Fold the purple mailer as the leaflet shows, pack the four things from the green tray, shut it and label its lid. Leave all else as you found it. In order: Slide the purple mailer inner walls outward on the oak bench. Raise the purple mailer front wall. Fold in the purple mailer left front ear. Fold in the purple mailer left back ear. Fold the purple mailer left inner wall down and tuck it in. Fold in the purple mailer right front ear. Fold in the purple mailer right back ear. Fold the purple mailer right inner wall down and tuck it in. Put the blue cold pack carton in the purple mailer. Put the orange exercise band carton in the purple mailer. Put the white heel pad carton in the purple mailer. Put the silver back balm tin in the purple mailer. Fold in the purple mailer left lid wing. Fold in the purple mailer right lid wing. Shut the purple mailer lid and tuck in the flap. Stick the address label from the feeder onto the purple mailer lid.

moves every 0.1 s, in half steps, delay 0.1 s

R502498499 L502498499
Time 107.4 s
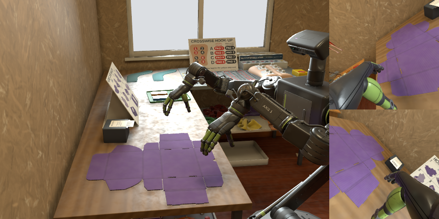C521 R518645619501600500406501467096t515488623i521606624m504606625r487607622l472604602e583631680 L550638514500600500594500534096t515512623i521394624m504394625r487393622l472396602e616611461

R502494499 L502494499
R502484499e500488500 L502486499e500488500
R502470499e500474500 L502472499e500474500
R502460499e500462500 L503460497e500464500
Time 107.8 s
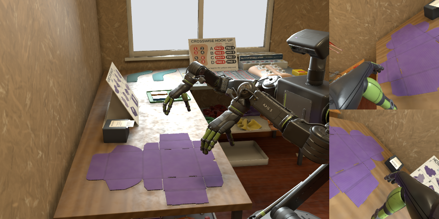C521 R518643619501600500406501466096t515488623i521606624m504606625r487607622l472604602e583630680 L550636514500600500594500534096t515512623i521394624m504394625r487393622l472396602e616610461

R504452499e497458499 L503452497e500458500
R504448499e497460497 L502450499e499456503
R502452499e497460499 L502454499e498458501
R502458499e499460498 L502458499e500460500
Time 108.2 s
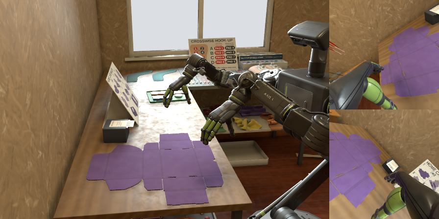C521 R518633619501600500406501467096t515488623i521606624m504606625r487607622l472604602e582622680 L550626514500600500594500534096t515512623i521394624m504394625r487393622l472396602e616601461

R502458499e500460500 L504458499e500460500
R503454497e500458500 L504456499e500458500
R504454499e500458500 L504456499e500458500
R502454499e500458500 L502456499e500458500
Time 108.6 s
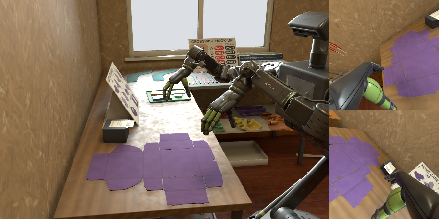C521 R518624619501600500406501467096t515488623i521606624m504606625r487607622l472604602e582613680 L550617514500600500594500534096t515512623i521394624m504394625r487393622l472396602e616592461

R502456499e500458500 L502458499e500460500
R502458499e500458500 L502458499e500460500
R504458499e500460500 L504458499e500460500
R504458499e499462498 L504458499e500460500
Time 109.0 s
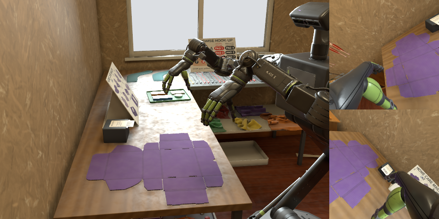C521 R518615619501600500406501467096t515488623i521606624m504606625r487607622l472604602e582603680 L550608514500600500594500534096t515512623i521394624m504394625r487393622l472396602e616583461

R501456497e499460498 L504456499e500458500
R501454497e500456500 L501456497e500458500
R504460499e503456501 L501460497e500460500
R504470499e506462504 L504470499e501466497
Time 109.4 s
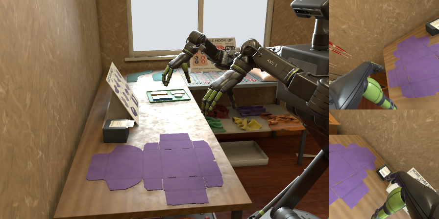C521 R518606619501600500406501467096t515488623i521606624m504606625r487607622l472604602e582594680 L550599514500600500594500534096t515512623i521394624m504394625r487393622l472396602e616574461

R502482499e503476503 L504484499
Re500494500 L502494499
hold
hold
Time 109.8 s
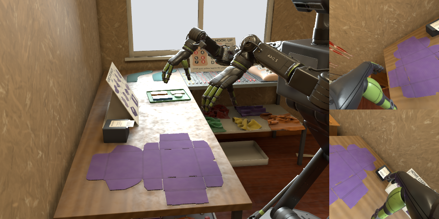C521 R518604619501600500406501467096t515488623i521606624m504606625r487607622l472604602e583589681 L550596514500600500594500534096t515512623i521394624m504394625r487393622l472396602e616570461

hold
B500500499
B496504489
B491511473
L508496498 B485517455
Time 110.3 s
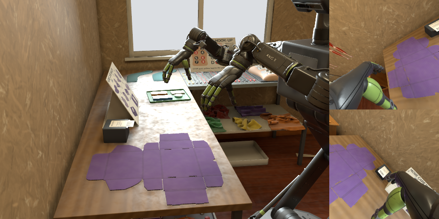C521 R519604622502600500405501469096t515488623i521606624m504606625r487607622l472604602e585589681 L549597516500600500595500532096t515512623i521394624m504394625r487393622l472396602e615570461

B481521445
B480523442
B482521447
B487516459
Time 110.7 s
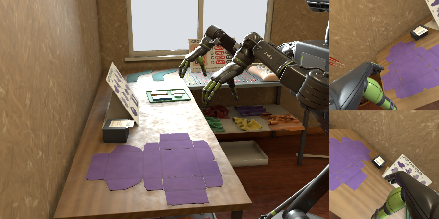C521 R540603637501600500401501484096t515488623i521606624m504606625r487607622l472604602e611589686 L554596528500600500599500516096t515512623i521394624m504394625r487393622l472396602e609570463

B493508478
hold
hold
hold
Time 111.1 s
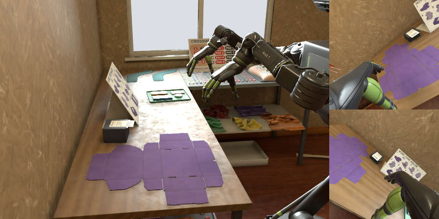C521 R547604642501600500401501490096t515488623i521606624m504606625r487607622l472604602e625589686 L554596532500600500599500510096t515512623i521394624m504394625r487393622l472396602e605570466

hold
hold
hold
hold
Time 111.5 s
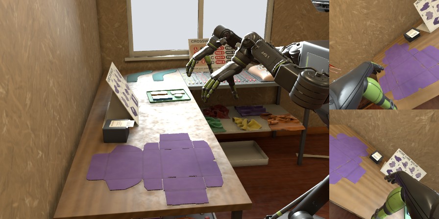C521 R547603642501600500401501490096t515488623i521606624m504606625r487607622l472604602e625589687 L554596532500600500599500510096t515512623i521394624m504394625r487393622l472396602e605570466

hold
hold
R498502494 L498504494
R480528477 L481534473
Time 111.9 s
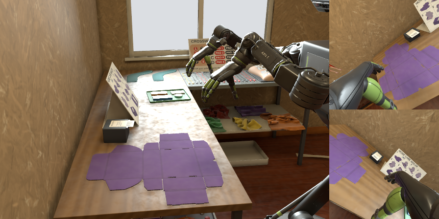C521 R547604642501600500401501490096t515488623i521606624m504606625r487607622l472604602e625589687 L554596533500600500599500510096t515512623i521394624m504394625r487393622l472396602e605570466

R457560457501502497500 L459568450501500497500
R442576445 L447588440501502496500
R442576443501500497500 L444590438501502496500
R445576448501500497500 L447586442
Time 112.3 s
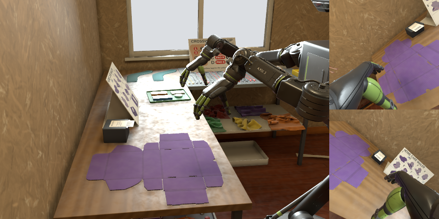C521 R537617633503600500400503491096t515488623i521606624m504606625r487607622l472604602e617595680 L544611523503600500600497510096t515512623i521394624m504394625r487393622l472396602e608577461

R446576450501502497500 L450584443499502498500e513532487
R446576450 L450584443
R445574448500502500500 L447586442499500498500
R443576447499502498500 L447588442501500497500
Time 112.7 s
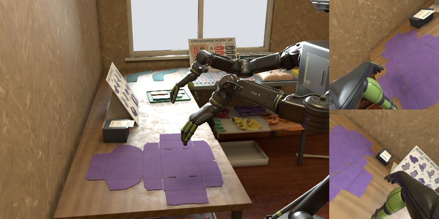C521 R525633622505600500401505491096t515488623i521606624m504606625r487607622l472604602e608604669 L533630510505600500600495509096t515512623i521394624m504394625r487393622l472396602e610585459

R443576447 L445588442501502497500
R443576449502500499500 L445586442
R444576451502502499500 L447584442500502500500
R445574448 L448584443499502498500
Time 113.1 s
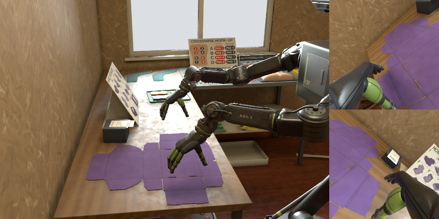C521 R513650611508600500401508492096t515488623i521606624m504606625r487607622l472604602e600609654 L520649498508600501599492508096t515512623i521394624m504394625r487393622l472396602e610593462

R449568454500502500500 L450580449
R470542472 L469550470
R491512490501500502500 L491514490
R501496502
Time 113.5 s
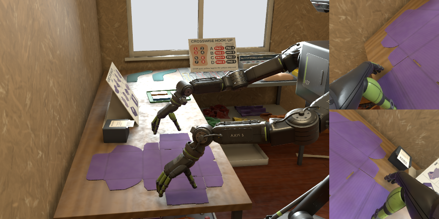C521 R504663603509600501401509493096t515488623i521606624m504606625r487607622l472604602e593611639 L512663488509600501599491507096t515512623i521394624m504394625r487393622l472396602e605599471

hold
hold
hold
hold
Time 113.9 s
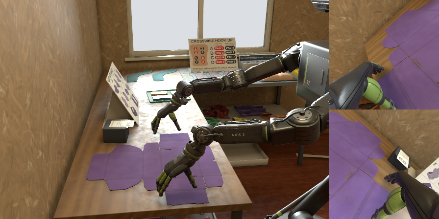C521 R504662603508600501401508493096t515488623i521606624m504606625r487607622l472604602e593611638 L512663489508600500599492507096t515512623i521394624m504394625r487393622l472396602e606599471

L503496501
L503494503
L503494501
hold
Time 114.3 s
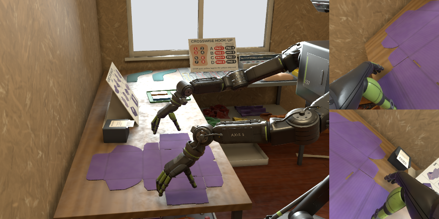C521 R504662603508600501401508493096t515488623i521606624m504606625r487607622l472604602e593611638 L512662489508600500599492507096t515512623i521394624m504394625r487393622l472396602e606599471

hold
R503500501 L503500501
R502504499 L503504501
R502508499 L504508501
R502510499 L504510501
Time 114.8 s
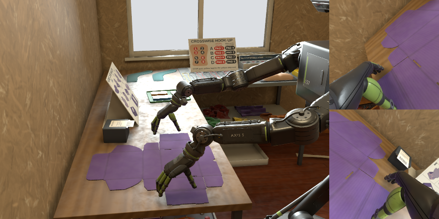C521 R504663603508600501401508493096t515488623i521606624m504606625r487607622l472604602e593611638 L512663489509600500599491507096t515512623i521394624m504394625r487393622l472396602e605599472

R503510501 L502510499
R503508501 L503508501
R503508501 L503508501
R504510501 L503508501
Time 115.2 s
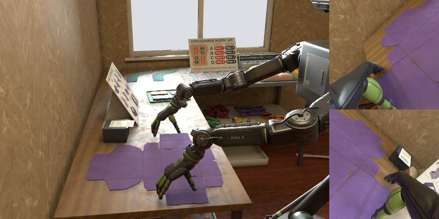C521 R504666603508600501401508493096t515488623i521606624m504606625r487607622l472604602e594612637 L512666489508600501599492507096t515512623i521394624m504394625r487393622l472396602e605601472

R504510501 L503508501
R502510499 L504510501
R502508499 L504510499
R502496499 L502498499500500500500
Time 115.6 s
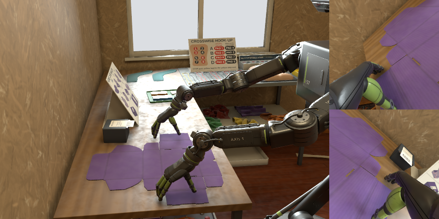C521 R504668603508600501401508493096t515488623i521606624m504606625r487607622l472604602e594613637 L512667489508600500599492507096t515512623i521394624m504394625r487393622l472396602e605602473

L504496501
hold
hold
hold
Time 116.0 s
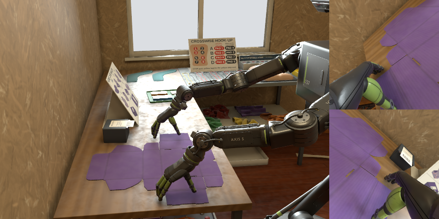C521 R504668603508600501401508493096t515488623i521606624m504606625r487607622l472604602e594613637 L512667489508600500599492507096t515512623i521394624m504394625r487393622l472396602e606602473

hold
hold
R502502499 L504498499501500497500
R502506499
R502510499
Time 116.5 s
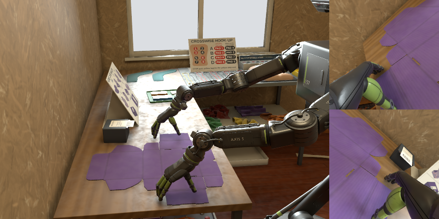C521 R504669603508600501401508493096t515488623i521606624m504606625r487607622l472604602e594613637 L512667489509600501599491507096t515512623i521394624m504393625r487393622l472396602e605602473

R503510501
R504496501 L503498501
R504496501
Lm500501501
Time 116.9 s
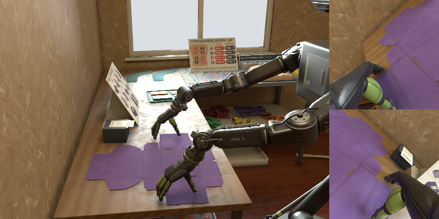C521 R504669603508600501401508493096t515488623i521606624m504606625r487607622l472604602e594614637 L512667489509600501599491507096t515512623i521394624m504393625r487393622l472396602e605602473

hold
hold
hold
R508502499 L511502501
R517506501 L519506500
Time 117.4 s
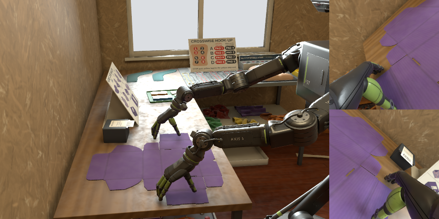C521 R504669603508600501401508493096t515488623i521606624m504606625r487607622l472604602e594613636 L512667489509600501599491507096t515512623i521394624m504394626r487393622l472396602e605601473

R532506502 L537506503m501501500
R546504506 L552506504m500504500
R559504506m500496501 L567504505m500506500
R568504507501498496500m500495501 L576504507501498497500
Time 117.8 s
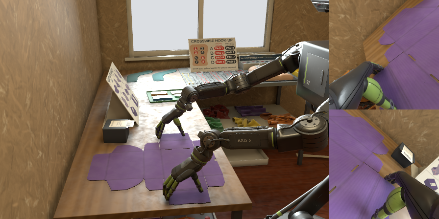C521 R511669603507600501400507493096t515488623i521607624m504609625r487607622l472604602e598616642 L519668490507600501599493507096t515512623i521394624m504391625r487393622l472396602e610602466

R572504508 L578502506m500505501
R574504507m500495501 L576502507
R574504507499498496500 L576502507501498496500m500504501e538496460
R572504508i500499501 L576502507m500504501e538492462
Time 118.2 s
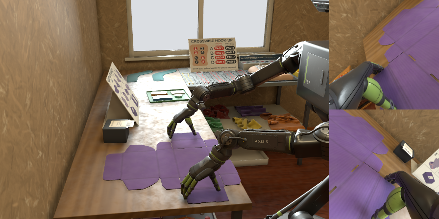C521 R525669605507600501401507492096t515488623i521607624m504607625r487607622l472604602e606621652 L535668491507600501599493508096t515512623i521394624m504393625r487393622l472396602e620604455

R572504508501498496500m500496502 L576502507
R572504508 L576502507499498498500
R572504508m501496501e534498539 L576502507i500501500m500503501
R570506507501498496500 L571502506501498496500
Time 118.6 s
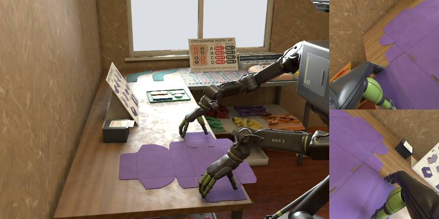C521 R539669606507600501401507491096t515488623i521605625m504608626r487607622l472604602e614622661 L550668493507600501599493509096t515512623i521394624m504395625r487393622l472396602e629603447

R557506507m500495501 L559502506m500502501
R544506505 L546502504
R524506503 L526502502m500502501
Ri500502499 Lm500502501
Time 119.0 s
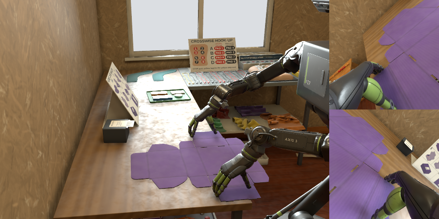C521 R549669607507600501401507490096t515488623i521604625m504607626r487607622l472604602e620622668 L561668494508600501599492510096t515512623i521395624m504394625r487393622l472396602e636602443

R507506502
hold
R504500501499502496500t500505501i500496500m500497500r500494500l500496502 L503500501i500499500
R494474500493506492500t500511502i500489501m500499500r500488500l500491505 L502480506499502498500
R479446499486514488500t500515501i500490500r500488500 L499458515500506500500
